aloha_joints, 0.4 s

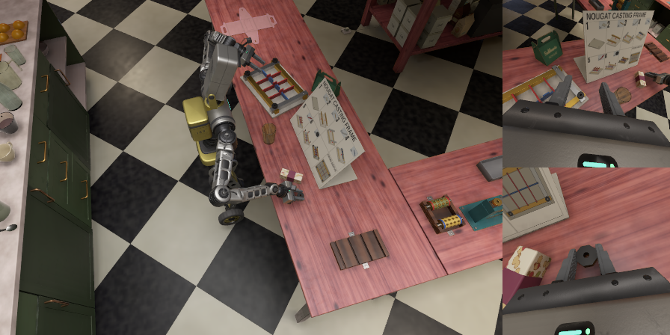R joints 89 115 -119 121 -155 20 59, 360 -502 957, 78 -13 -61, -17 -99 0, 35. L joints 99 75 -47 142 -82 73 41, 342 161 1283, 70 -49 -53, -57 -82 0, 52. Torso joints 469. Base. Camera -45 -1134 2547, 11 48 -87, 96 -28 -3
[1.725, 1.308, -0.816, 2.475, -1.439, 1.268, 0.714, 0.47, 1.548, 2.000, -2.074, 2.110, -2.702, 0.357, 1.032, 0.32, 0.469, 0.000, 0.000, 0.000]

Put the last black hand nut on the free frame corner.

[1.725, 1.307, -0.816, 2.474, -1.440, 1.268, 0.714, 0.47, 1.311, 2.039, -1.683, 2.184, -2.360, 0.429, 0.852, 0.00, 0.469, 0.000, 0.000, 0.000]
